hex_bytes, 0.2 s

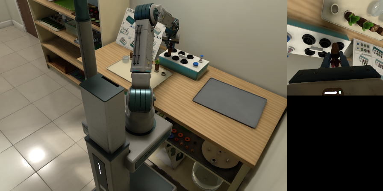R 211 736 1363, 11 92 38, -96 0 27, 28. Base. Camera 906, 2 66 75, 100 -4 0

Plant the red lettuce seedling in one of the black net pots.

5F47BE8DD7EB8017D4CB6800800800
